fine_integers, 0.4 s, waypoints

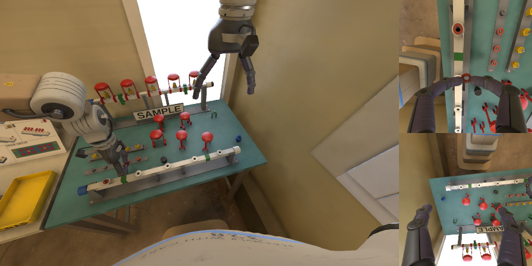R 392 -119 398, 0 0 -100, 0 100 0, 126, tips 0 -74 146, 0 74 147. L 369 224 131, 0 0 -100, 98 22 0, 12, tips 0 16 130, 0 -13 131. Base. Camera 97 -10 587, 65 -10 -75, -15 -99 0
39203,-11866,39767,-3,-31393,40,12610,0,-7438,14612,0,7363,14674,36878,22416,13084,19609,24524,64,1241,0,1629,13018,0,-1272,13101,0,0,0

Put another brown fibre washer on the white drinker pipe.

39215,-11929,39762,-4,-31410,18,12610,0,-7436,14613,0,7360,14675,35325,19273,11816,20546,23762,-31,0,0,1052,12706,0,-385,12654,-1,1,-2
